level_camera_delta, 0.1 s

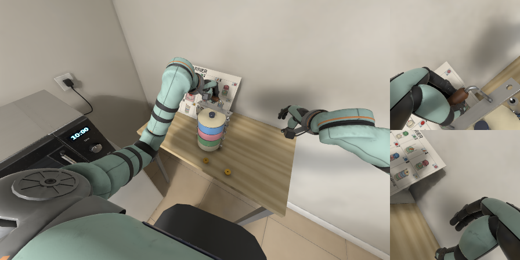R 310 340 324, 4 95 30, 13 -31 94, 40, tips 12 13 104, 17 65 105, 3 65 105. L 71 311 421, 29 95 8, -56 24 -79, 0, tips 13 -35 102, 17 -44 104, 4 -43 104. Base. Head 20 47. Camera 592, -1 75 66, 100 1 0

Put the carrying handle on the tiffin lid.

R500500500500500500499t500500500i500500500m500500500 L500500500t501493498i500504498m500500499 B500500500 E500500
